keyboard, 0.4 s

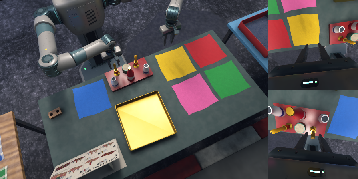R -190 1119 678, 0 100 0, -91 0 -41, 50. L 185 1047 807, 0 100 -1, -91 0 -41, 44. Base. Camera 1274, -4 92 40, 100 4 0

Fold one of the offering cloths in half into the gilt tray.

R> a18 r51 s27
